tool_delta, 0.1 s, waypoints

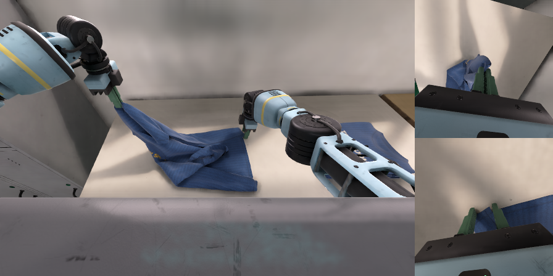R 189 616 512, 0 100 1, -1 1 -100, 37. L -306 361 434, 0 100 -1, -1 1 100, 3. Base. Head 0 52. Camera 1432, 0 79 62, 100 0 0

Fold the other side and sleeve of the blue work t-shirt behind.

R501501500499500499500 L500500500500500500499 B500500500 E497501
